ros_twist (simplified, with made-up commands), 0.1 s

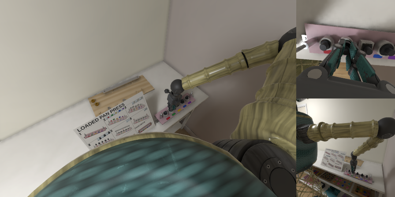R 511 -356 77, 1 0 -100, 11 -99 0, 14. Base. Head -20 54. Camera 119 -26 855, 55 -20 -81, -34 -94 0

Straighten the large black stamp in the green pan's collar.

twist: {linear: {x: 0.002, y: -0.005, z: -0.026}, angular: {x: 0.00, y: 0.00, z: 0.00}}
gripper: {position: 0.009}
cmd_vel: {linear: {x: 0.000, y: 0.000}, angular: {z: 0.00}}
head: {pan: 0.00, tilt: 0.00}
